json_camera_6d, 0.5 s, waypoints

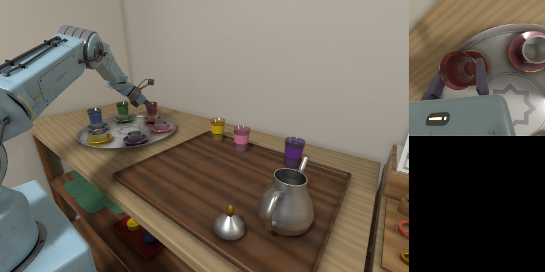R -243 -132 1003, 67 55 50, 35 36 -86, 54. Base. Camera 346, 0 -92 -39
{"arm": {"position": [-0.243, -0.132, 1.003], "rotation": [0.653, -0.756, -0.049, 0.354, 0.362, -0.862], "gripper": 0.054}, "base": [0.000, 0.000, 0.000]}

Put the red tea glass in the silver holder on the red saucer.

{"arm": {"position": [-0.242, -0.130, 1.003], "rotation": [0.653, -0.756, -0.049, 0.355, 0.362, -0.862], "gripper": 0.068}, "base": [0.000, 0.000, 0.000]}
